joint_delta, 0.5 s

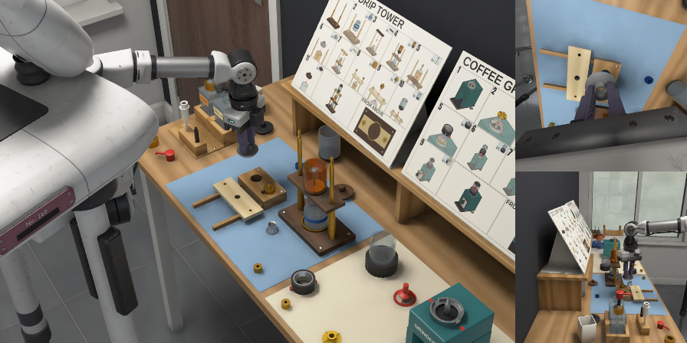R joints -58 99 99 98 83 80 46, 757 91 135, 0 1 -100, 100 9 1, 19. Torso joints 671. Camera -439 -973 1329, 59 51 -62, 62 -78 -5

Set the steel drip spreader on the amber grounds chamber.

R546576415634421538317481
